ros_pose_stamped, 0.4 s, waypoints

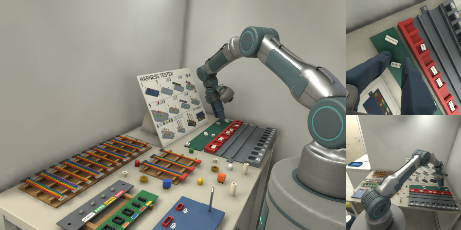R 460 -543 43, -37 -20 -91, -64 76 10, 31. Base. Camera 165 756 466, 38 -87 -31, -90 -42 8
pose: {position: {x: 0.4600, y: -0.5430, z: 0.0434}, orientation: {x: 0.347, y: -0.913, z: 0.026, w: 0.213}}
gripper: {position: 0.0306}
base: {forward: 0.0000, left: 0.0000, turn_left: 0.000}

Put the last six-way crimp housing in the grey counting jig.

pose: {position: {x: 0.4607, y: -0.5409, z: 0.0203}, orientation: {x: 0.342, y: -0.915, z: 0.025, w: 0.213}}
base: {forward: 0.0002, left: 0.0002, turn_left: 0.000}
